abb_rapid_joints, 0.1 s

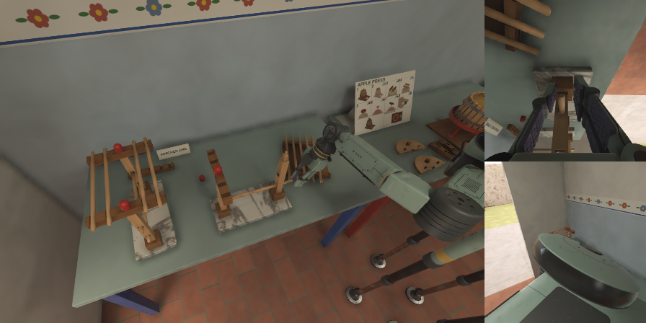R joints -90 106 94 116 103 81 83, 639 327 856, 16 39 -90, -93 37 -1, 27. Torso joints 621. Base. Camera 396 844 1590, 48 -43 -76, -66 -75 0
MoveAbsJ [-90.0,106.4,94.2,116.4,102.6,81.1,82.6], vmax, fine, tool0;
g_MoveTo 26.7;
Set_torso [620.7];
Set_base [0.0,0.0,0.0];

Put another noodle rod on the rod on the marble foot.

MoveAbsJ [-91.8,106.1,93.3,117.4,102.4,81.5,83.6], vmax, fine, tool0;
Set_base [-0.1,-0.1,0.0];
